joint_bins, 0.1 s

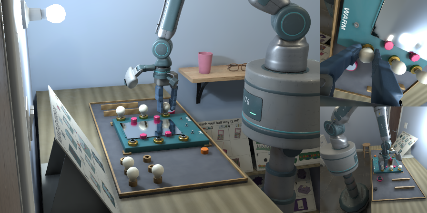R joints 22 48 118 1 14 61, 458 -175 64, 0 0 -100, 100 9 0, 32. Torso joints 356. Base. Camera 948 1399 663, -28 -90 -34, -96 29 1

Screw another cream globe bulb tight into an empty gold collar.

129 128 128 127 127 168 84 128 128 128 128
